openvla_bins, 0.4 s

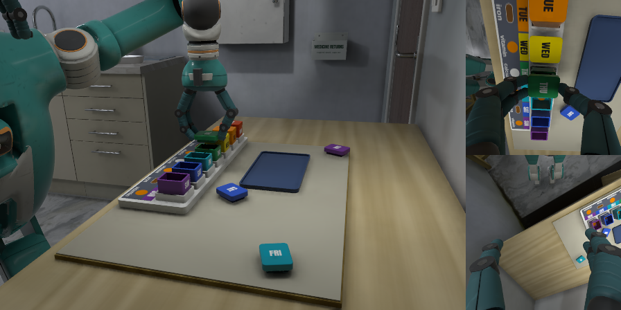R -320 -143 445, 3 94 33, 68 -26 69, 126, tips 0 -75 146, 12 74 147, -12 74 147. L -52 -46 799, 3 94 33, 96 7 -27, 43, tips 0 30 145, 12 -30 146, -12 -30 146. Base. Camera 310, -3 -94 -33

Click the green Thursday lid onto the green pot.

128 128 128 128 128 128 255 128 128 128 128 128 128 128 128 128 128 136 131 128 130 129 57 128 128 128 128 128 128 128 128 128 128 128 128
